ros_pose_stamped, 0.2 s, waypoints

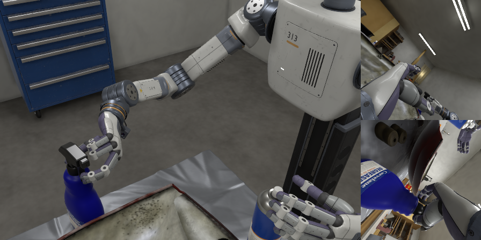R 734 -46 1067, 97 21 -14, -21 98 -3, 47, tips 14 16 124, 24 78 125, 7 79 125, -10 40 60, -21 40 54. L 471 282 1160, 31 -94 16, -83 -35 -43, 96, tips 15 12 123, 21 -106 124, 4 -106 125, -13 -107 122, -28 -104 102. Camera 822 492 1588, -42 -67 -61, -85 53 1
right_pose: {position: {x: 0.7337, y: -0.0457, z: 1.0667}, orientation: {x: -0.092, y: 0.750, z: 0.059, w: 0.653}}
right_gripper: {position: 0.0470}
right_thumb: {thumb_x: 0.0139, thumb_y: 0.0161, thumb_z: 0.1244}
right_index: {index_x: 0.0237, index_y: 0.0776, index_z: 0.1252}
right_middle: {middle_x: 0.0066, middle_y: 0.0787, middle_z: 0.1251}
right_ring: {ring_x: -0.0099, ring_y: 0.0402, ring_z: 0.0603}
right_little: {little_x: -0.0209, little_y: 0.0402, little_z: 0.0544}
left_pose: {position: {x: 0.4714, y: 0.2823, z: 1.1600}, orientation: {x: 0.424, y: -0.489, z: 0.702, w: 0.297}}
left_gripper: {position: 0.0960}
left_thumb: {thumb_x: 0.0150, thumb_y: 0.0120, thumb_z: 0.1231}
left_index: {index_x: 0.0211, index_y: -0.1056, index_z: 0.1242}
left_middle: {middle_x: 0.0040, middle_y: -0.1062, middle_z: 0.1253}
left_ring: {ring_x: -0.0126, ring_y: -0.1069, ring_z: 0.1215}
left_little: {little_x: -0.0281, little_y: -0.1044, little_z: 0.1022}

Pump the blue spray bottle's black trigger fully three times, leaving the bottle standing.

right_pose: {position: {x: 0.7331, y: -0.0459, z: 1.0677}, orientation: {x: -0.090, y: 0.750, z: 0.061, w: 0.653}}
right_gripper: {position: 0.0322}
right_thumb: {thumb_x: 0.0186, thumb_y: 0.0494, thumb_z: 0.1145}
right_index: {index_x: 0.0219, index_y: 0.0629, index_z: 0.1222}
right_middle: {middle_x: 0.0057, middle_y: 0.0569, middle_z: 0.1183}
right_ring: {ring_x: -0.0099, ring_y: 0.0412, ring_z: 0.0573}
right_little: {little_x: -0.0209, little_y: 0.0402, little_z: 0.0524}
left_pose: {position: {x: 0.4710, y: 0.2821, z: 1.1602}, orientation: {x: 0.424, y: -0.489, z: 0.702, w: 0.297}}
